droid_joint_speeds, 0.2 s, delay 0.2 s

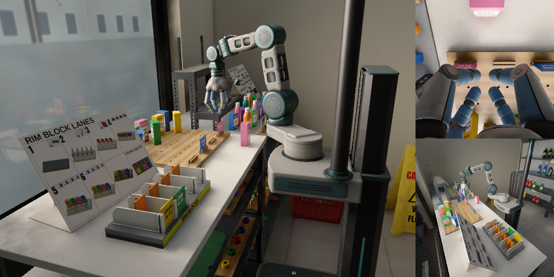R joints 51 -28 4 107 -1 70 -66, 473 -256 1037, 0 1 -100, 72 69 0, 26, tips 0 -22 158, 23 0 158, 0 23 157, -23 0 157. Torso joints 595. Base. Camera 5 1202 1395, 32 -89 -31, -94 -33 -4

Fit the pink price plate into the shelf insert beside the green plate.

[0.06, 0.06, 0.27, 0.00, 0.00, -0.27, -0.13, 0.84, 0.000, 0.000, 0.000, 0.000, 0.000, 0.000, 0.000, 0.000, 0.000, 0.000, 0.000, 0.000, 0.000, 0.000, 0.000, 0.00]
